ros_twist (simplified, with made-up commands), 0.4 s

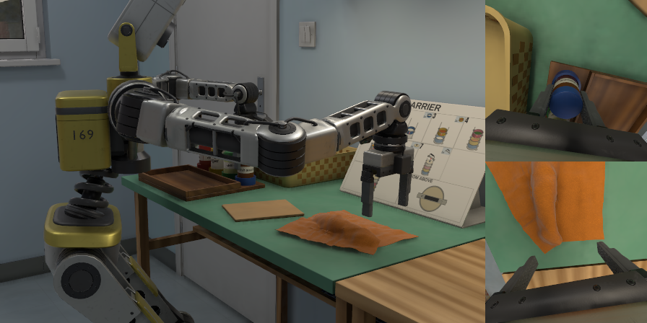R 545 -298 90, -1 3 -100, 90 44 0, 110. L 380 275 70, 0 0 -100, -94 -35 0, 47. Base. Camera -35 -1438 446, 23 95 -20, 97 -23 -1

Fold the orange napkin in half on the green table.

right_twist: {linear: {x: 0.000, y: 0.000, z: 0.000}, angular: {x: 0.00, y: 0.00, z: 0.00}}
right_gripper: {position: 0.110}
left_twist: {linear: {x: 0.000, y: 0.000, z: 0.000}, angular: {x: 0.00, y: 0.00, z: 0.00}}
left_gripper: {position: 0.060}
cmd_vel: {linear: {x: 0.000, y: 0.000}, angular: {z: 0.000}}
